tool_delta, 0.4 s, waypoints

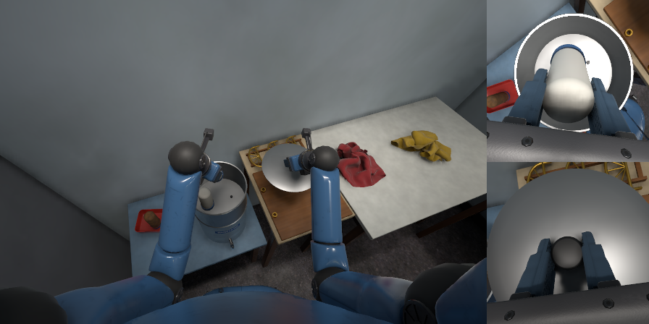R 181 685 476, -18 82 54, 95 0 31, 33. L -104 604 379, 9 91 41, 89 11 -44, 47. Base. Camera 1070, 0 82 57, 100 0 0

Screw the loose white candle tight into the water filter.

R500500499500500500489 L533539511492500512490 B500500500
